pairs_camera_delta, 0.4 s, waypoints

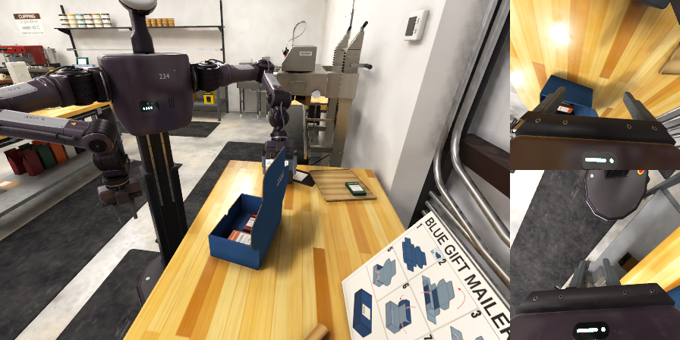R -411 151 799, 1 89 46, 83 -26 49, 30. L 98 5 989, 1 100 4, 100 -1 2, 110. Base. Camera 596, 0 -89 -46

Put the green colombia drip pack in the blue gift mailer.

R: position x=+0 y=+1 z=-1 | L: position x=+104 y=-16 z=+32 rotation rx=+0.1 ry=-29.5 rz=-15.5 grip=+1 | base forward=+0 left=+0 turn_left=+0.0
